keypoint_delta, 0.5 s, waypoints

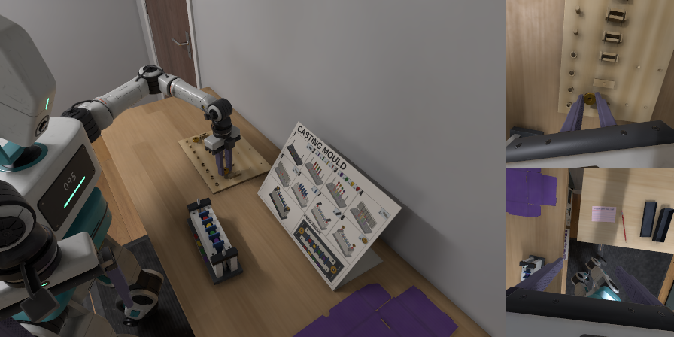R -268 509 206, 0 100 0, -85 0 -52, 128. L -102 784 870, 0 100 0, 68 0 73, 28. Base. Camera 822, 0 67 75, 100 0 0

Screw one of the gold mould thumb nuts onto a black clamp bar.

R500500500500501500500500500 L477451416466500485530500515 B500500500
